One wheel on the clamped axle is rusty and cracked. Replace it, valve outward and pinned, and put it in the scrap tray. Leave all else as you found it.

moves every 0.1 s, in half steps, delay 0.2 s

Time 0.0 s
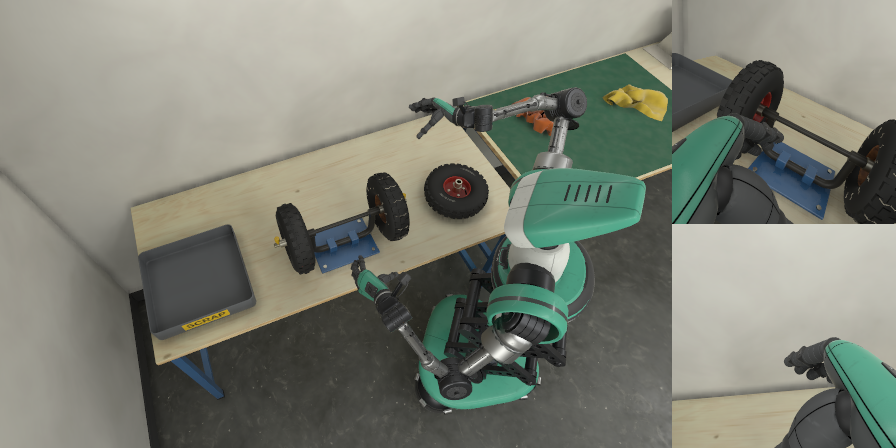C557 R559749505423564499489488599096t515488623i521606624m504606625r487607622l472604602e676740511 L524793397530559575591507458096t515512623i521394624m504394625r487393622l472396602e578833324

hold
R502494500 L500494500e500492494
R502480498e504480496 L502480500e501476482
R504464498e507460492 L502464498500500502500e504454474
R504450498500500502500e509446491 L502452498e506442474
R504442498e509438491 L502442498e502434476
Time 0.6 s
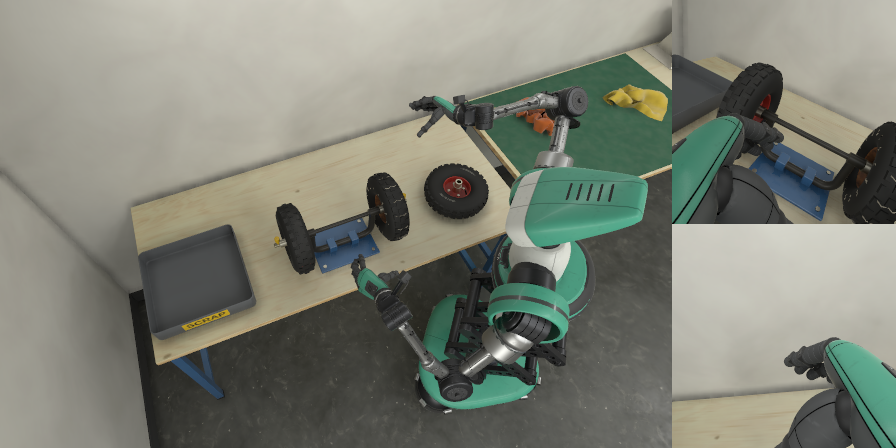C557 R559748505423564499489488599096t515488623i521606624m504606625r487607622l472604602e676739511 L524791397530559575591507458096t515512623i521394624m504394625r487393622l472396602e578831322

R502448500e507440490 L502446498e503438480
R500454500e505442492 L500454500e505444484
R498460502e502446494 L498460502e509448487
R498458500e502446494 L498460500e509446487
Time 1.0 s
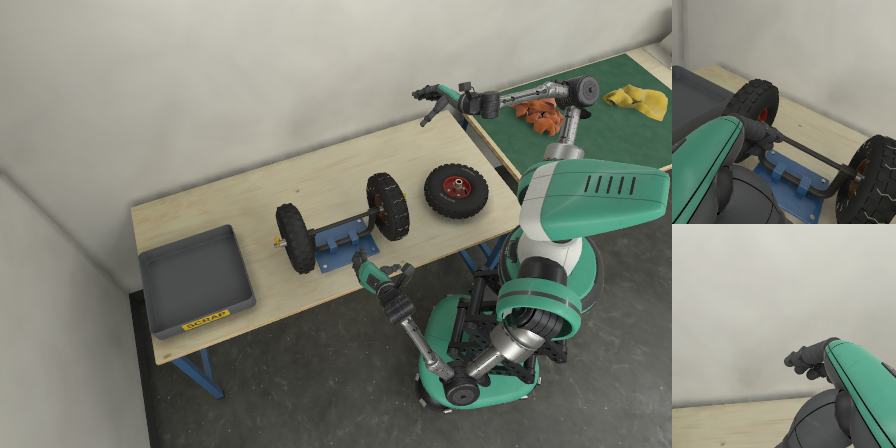C557 R560735505423564499489488599096t515488623i521606624m504606625r487607622l472604602e678727509 L525779397530559575590508458096t515512623i521394624m504394625r487393622l472396602e578818317

R498456500e502446494 L500458500e507446486
R500458500e502448494 L500458500e505446486
R500462500e500450496 L500460500e505448486
R498468502500500498500e500454498 L498468500e511450485
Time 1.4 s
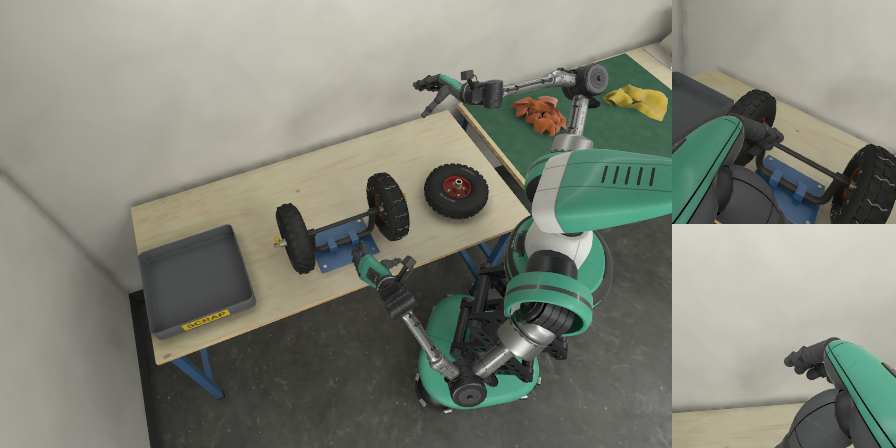C557 R559726505423564499489488599096t515488623i521606624m504606625r487607622l472604602e679715507 L524770397530559575590507458096t515512623i521394624m504394625r487393622l472396602e579806315

R496482502e498466500 L498482500500500498500e511460485
Le507480488
L500502500
hold
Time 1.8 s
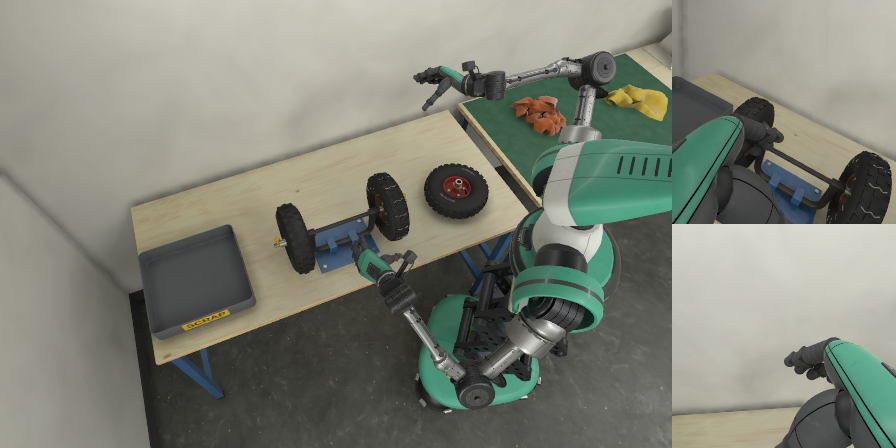C557 R559721505424564499489488599096t515488623i521606624m504606625r487607622l472604602e679705507 L524764397530559575590507458096t515512623i521394624m504394625r487393622l472396602e581796312

hold
hold
B499501498
B497502489
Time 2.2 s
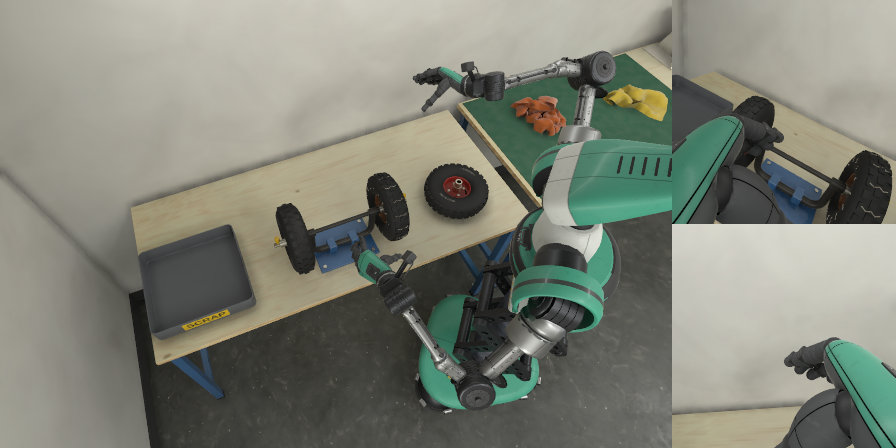C557 R559721505424564499489488599096t515488623i521606624m504606625r487607622l472604602e679705507 L524765397530559575590507458096t515512623i521394624m504394625r487393622l472396602e581795311

B493505476
B488508463
B485511451
B482514441
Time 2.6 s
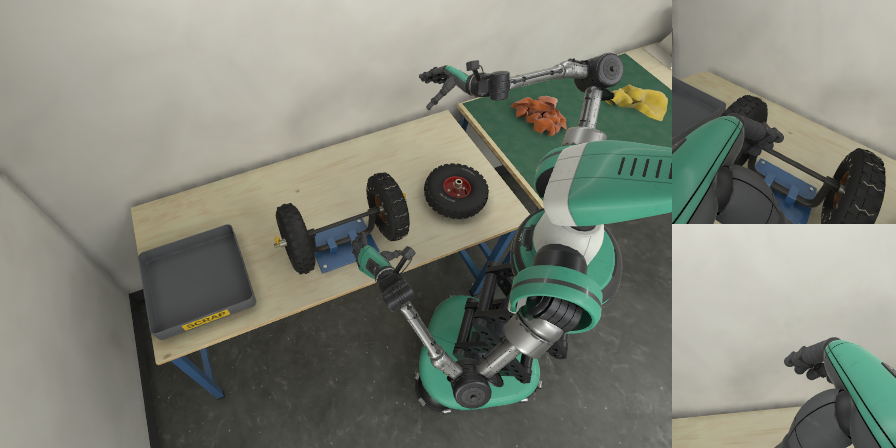C557 R565721508424565503494488599096t515488623i521606624m504606625r487607622l472604602e683705504 L525765401534559573588506454096t515512623i521394624m504394625r487393622l472396602e579795312

B480516432
B478517426
B477518423
B477518422
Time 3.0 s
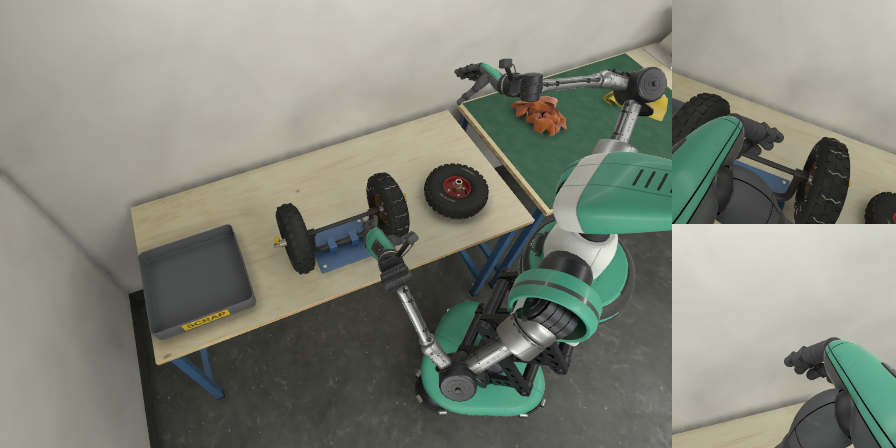C557 R588721511425564514509488599096t515488623i521606624m504606625r487607622l472604602e706705489 L533764412545559567580507441096t515512623i521394624m504394625r487393622l472396602e572795316

B478518424
B479517429
B480515436
B483512444
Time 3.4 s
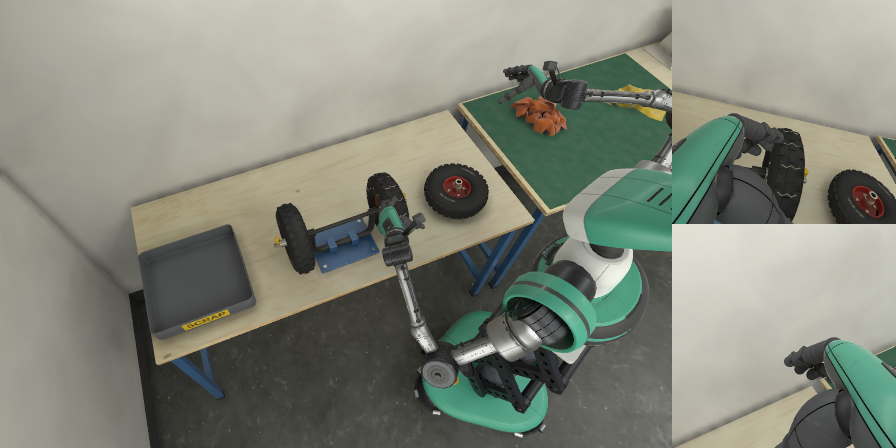C557 R622721510430564531531488594096t515488623i521606624m504606625r487607622l472604602e732705462 L546764427559559555565507424096t515512623i521394624m504394625r487393622l472396602e562795325

B486510455
B490507468
B495504482
hold
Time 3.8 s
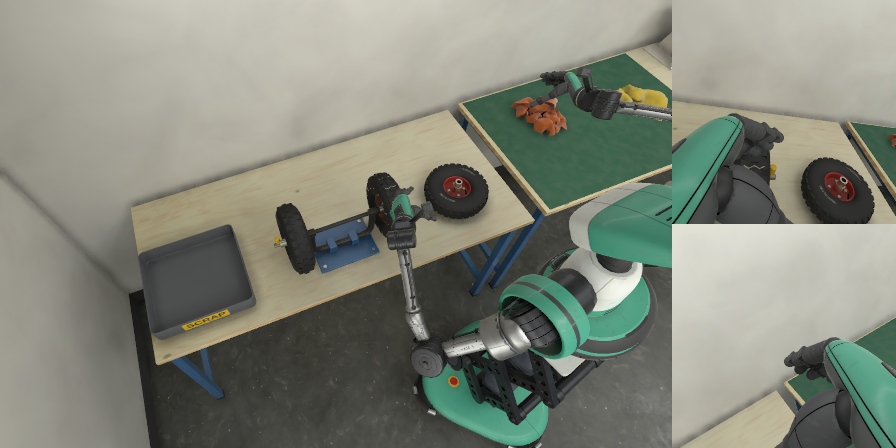C557 R648721504437564543547488587096t515488623i521606624m504606625r487607622l472604602e747705439 L558764435567559544550507414096t515512623i521394624m504394625r487393622l472396602e556795332

hold
hold
hold
hold
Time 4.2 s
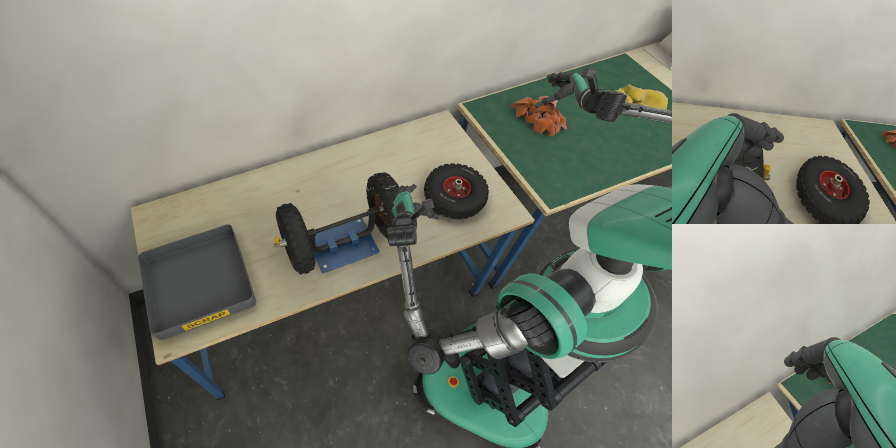C557 R651721504438564544549488586096t515488623i521606624m504606625r487607622l472604602e749705435 L559764437568559543549507413096t515512623i521394624m504394625r487393622l472396602e555795333

hold
hold
L500500502
hold
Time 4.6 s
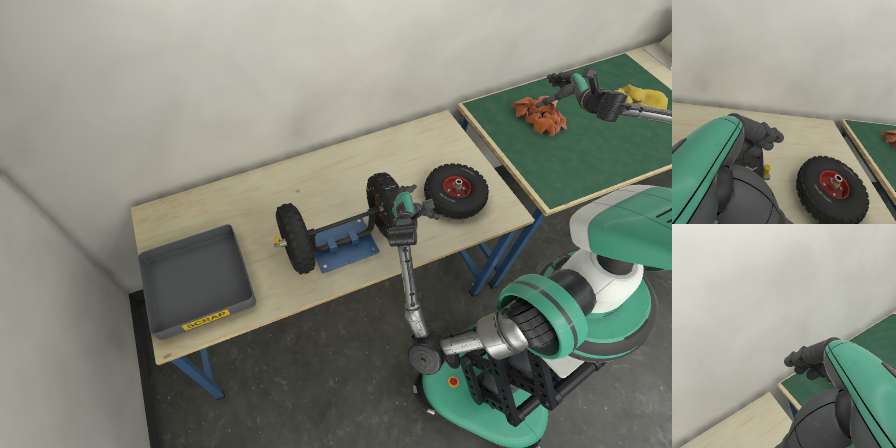C557 R651721503438564544549488586096t515488623i521606624m504606625r487607622l472604602e749705435 L559764436568559543549507413096t515512623i521394624m504394625r487393622l472396602e555795333

hold
hold
Li499500500m500505500r500501500
Li497500500m500529496r500518501l500505503
Li495500500m501554477r501547490l503533506
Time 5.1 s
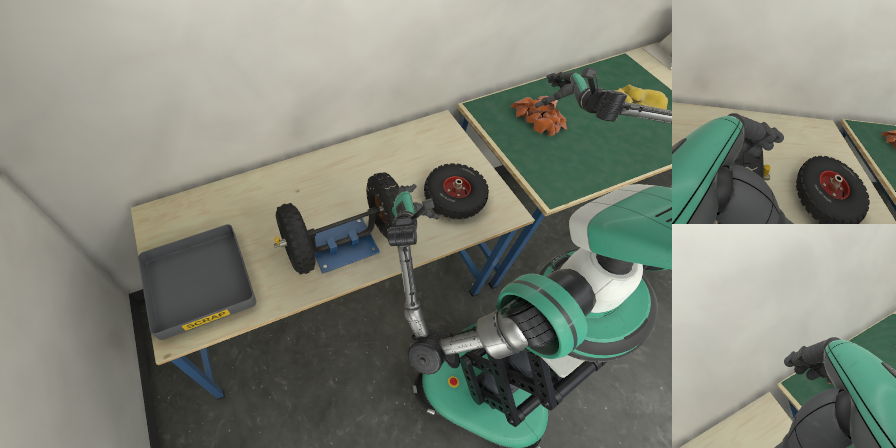C557 R651721504438564544549488586096t515488623i521606624m504606625r487607622l472604602e749705435 L559764437568559543549507413096t515512623i521394624m504394625r487393622l472396602e555795333

Li495500500m502553460r502563461l507560489
Lm502532455r502546449l507558460
Lm501511470r502519456l502531454
Ll501506468
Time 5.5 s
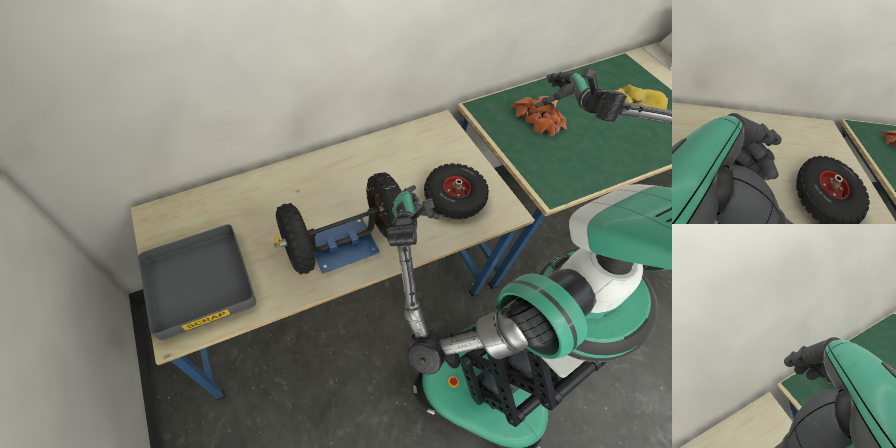C557 R651721504438564544549488586096t515488623i521606624m504606625r487607622l472604602e749705435 L559764437568559543549507413077t515512623i517395624m505445604r488440611l476429608e555795333

Ll500499491
Lr500500498l501500496
hold
hold
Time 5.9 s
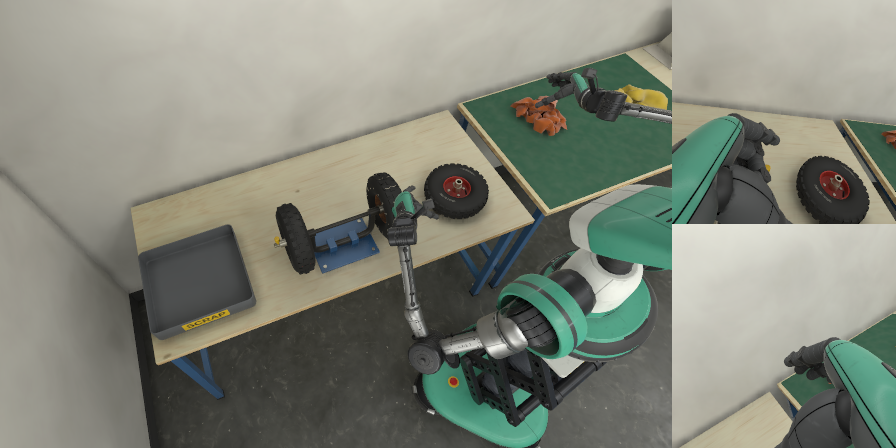C557 R651721504438564544549488586096t515488623i521606624m504606625r487607622l472604602e749705435 L559764437568559543549507413072t515512623i515395624m506456575r490459567l478461561e555795333

R500508500496500502500 L502500506498500504500t500495502i500511502
R498518500492500503500 L505502512495500510500t500489502i500517502
R498532500488500505500 L510504525493502516500t500489501i500516501
R498546500482500507500 L514506535490502523500t500488500i500511500
R496562500475500510500 L517506543488504529500t500490500i500511500
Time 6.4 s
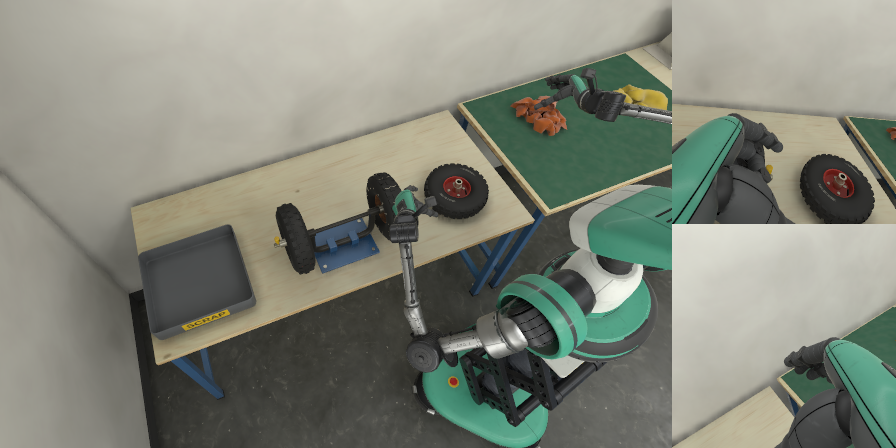C557 R650723503437565542549491587096t515488623i521606624m504606625r487607622l472604602e749706435 L560765438566562542549507413062t515508624i515404626m506456575r490460566l479461560e554794334

R496576498469500512500 L519508549486504533500t500489500i500512500
R496584498467500514500 L521510553486504535500t500488500i500511500
R494590498465500516500 L521510553486504537500t500490500i500505500
R494592498463500516500 L523508554486504537500t500490500i500505500
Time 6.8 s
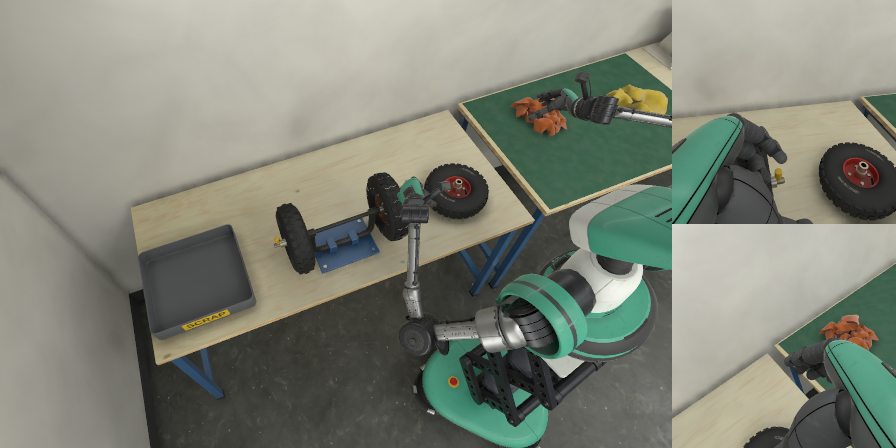C557 R649737502431567529549513586096t515488623i521606624m504606625r487607622l472604602e750710438 L563767448551579533544509411038t515492625i515422626m506456575r490460566l479461560e550788343

R494592498463500516500 L523510554488502537500t500491500i500504500
R494590498463500514500 L523510552488502537500t500493499i501512498m500500499r500500499l500500499
R494592498465500514500 L523512552486504537500t500500499i500502500m501500500r500501500l500500499
R494592498465500516500 L523510554486504535500t500498500i500503500
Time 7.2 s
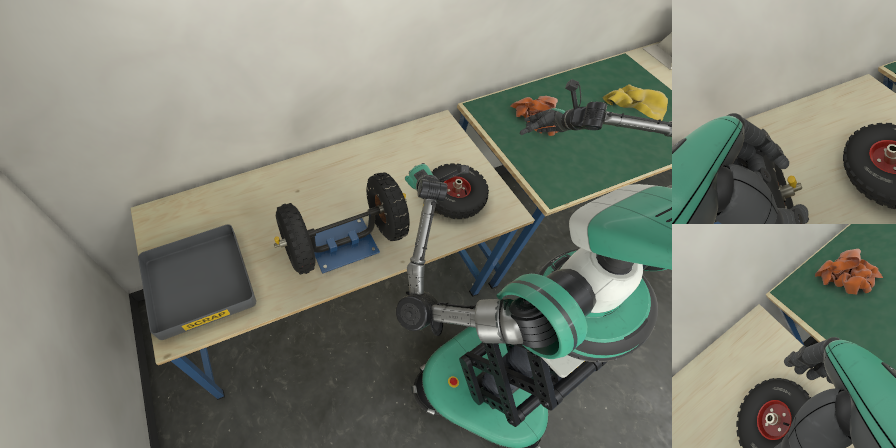C557 R648757501424564512546541579096t515488623i521606624m504606625r487607622l472604602e751718442 L567770459528593523539511408023t515480625i515428626m506456574r490460566l479461560e548781357

R496592498465502516500 L523512554486504535500i499496501m500500501l500500501
R496588498465502514500 L523514552486504537500l500500501
R496582498467500512500 L519518549486504537500t500499500r500499500
R496570496473500510500 L513526543488504537500
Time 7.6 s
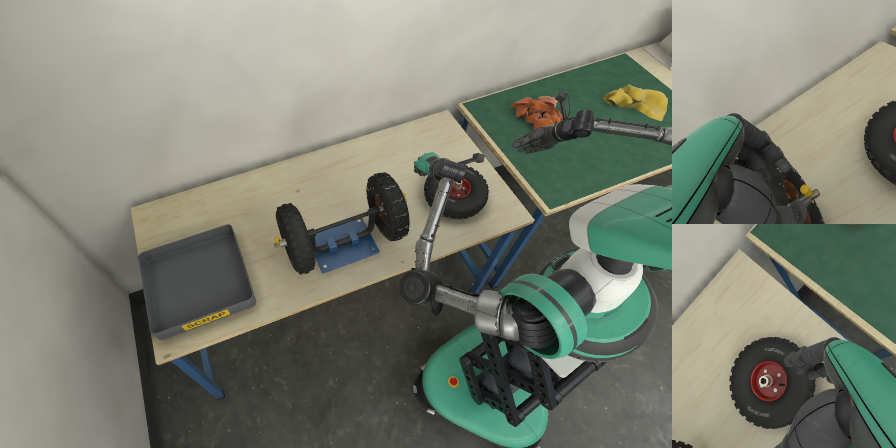C557 R646776500417556497541564565096t515488623i521606624m504606625r487607622l472604602e751725445 L571773469503599511533510406019t515478624i515431626m506457574r490460566l479461559e551774371

R496554496479500509500 L508538537488504537500
R498538498486500507500 L500550528486504535500
R498524500490500505500 L493560522486504535500
R500512498 L489566517486504535500
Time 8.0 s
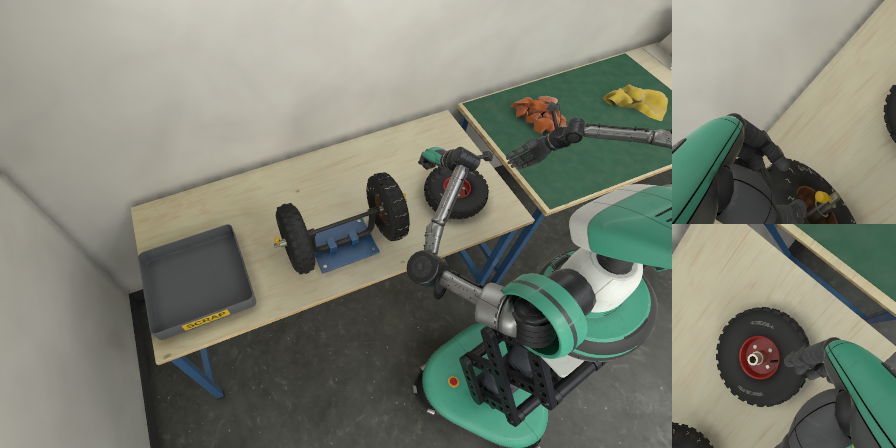C557 R645790499413548487536578551096t515488623i521606624m504606625r487607622l472604602e749727448 L572780478476597501528508404019t515477624i515429626m506457575r490460566l478461560e556769381

L487570515486504537500
L485570515486504537500
R500498500 L487568513488504535500
L487562511488504531500
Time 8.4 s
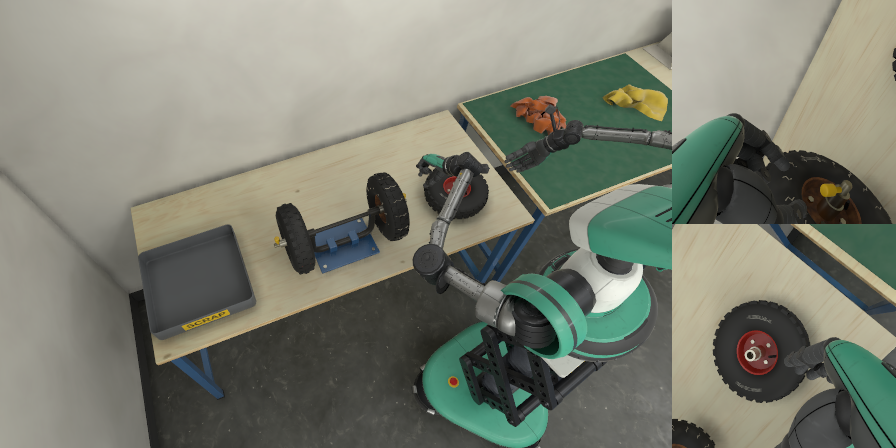C557 R645792499412546486534581548096t515488623i521606624m504606625r487607622l472604602e748728449 L568794481452587492524504403019t515477624i515429626m506456575r490460566l478461560e561769385

L491554511490504527500
L493538508493502520500
L496524504495502512500
L498510502498502506500
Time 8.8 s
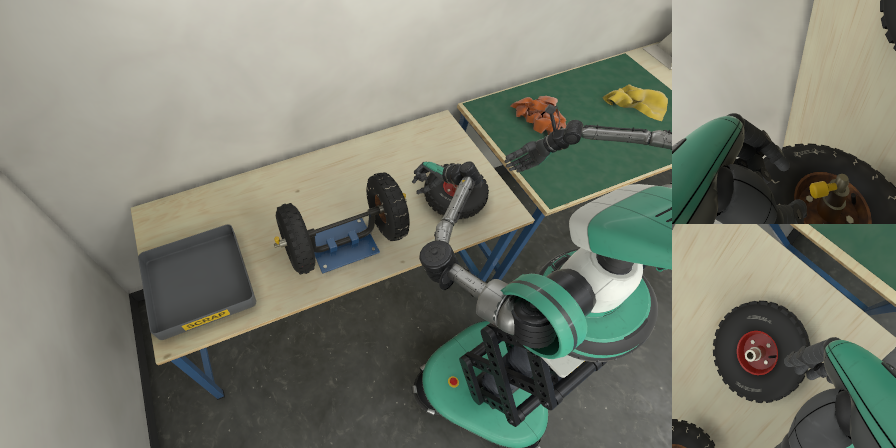C557 R645792499412546486534580549096t515488623i521606624m504606625r487607622l472604602e748728449 L565806484433573486521501402019t515477624i515429626m506457575r490460566l478461560e566771389

hold
hold
L492508497
R500500500 L484516497e490500493
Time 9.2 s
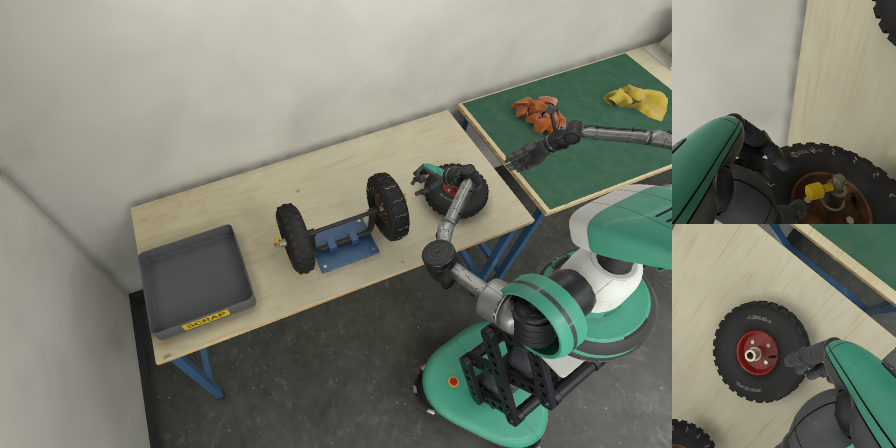C557 R645792499412546486534580549096t515488623i521606624m504606625r487607622l472604602e748728449 L565808484430570486520500402019t515477624i515429626m506457575r490460566l478461560e567772390

L474528494e487504487
L466534494e487508483
L466536492
L472528494502500500500
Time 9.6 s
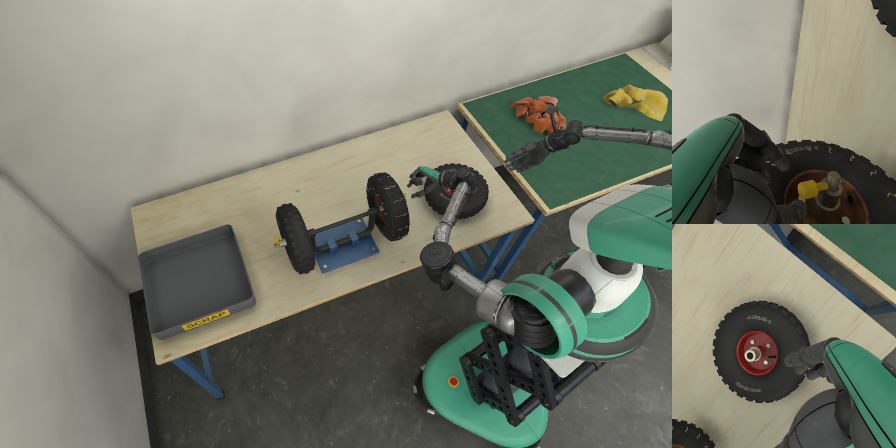C557 R645792499412546486534580549096t515488623i521606624m504606625r487607622l472604602e748728449 L561812484431571486520500402019t515477624i515429626m506457575r490460566l478461560e566772388

L482518495
L490510497
hold
L500500500
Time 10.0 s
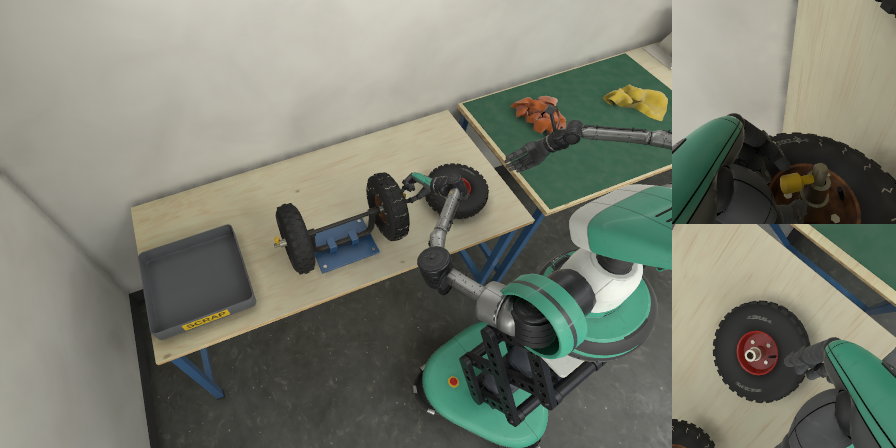C557 R645792499412546486534580549096t515488623i521606624m504606625r487607622l472604602e748728449 L555817482431571486520500402019t515477624i515429626m506457575r490460566l478461560e564774386

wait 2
Lt500497500i500504500
Lt500495500i500506500
Li500506500
Lt500496500i500506500
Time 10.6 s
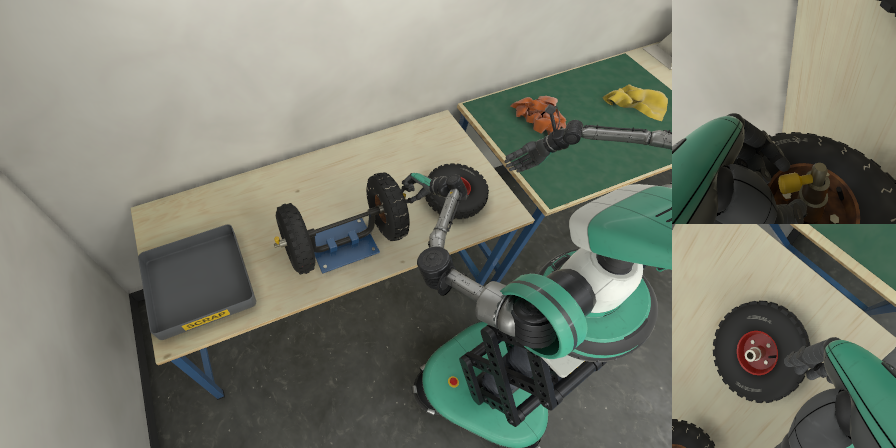C557 R645792499412546486534580549096t515488623i521606624m504606625r487607622l472604602e748728449 L555818482431571486520501402017t515476624i515431626m506457575r490460566l478461560e564774385

Lt499496500i500506500
Lt499496500i500507500
Lt500496500i500502499
Lt500496500i500501499
